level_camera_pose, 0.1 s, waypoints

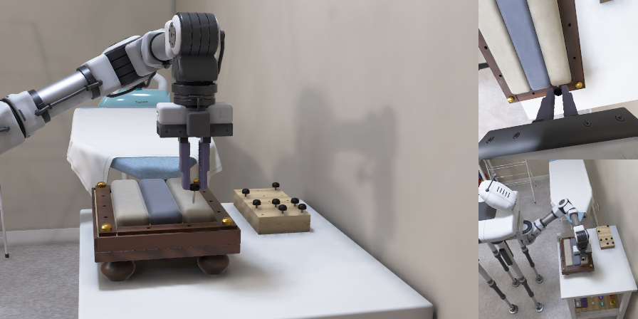R -65 234 951, 1 100 0, 97 -1 24, 15. Base. Camera 384, 0 20 98, 100 -2 0
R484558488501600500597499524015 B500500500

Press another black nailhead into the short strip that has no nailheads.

R481562482500600500597500525000
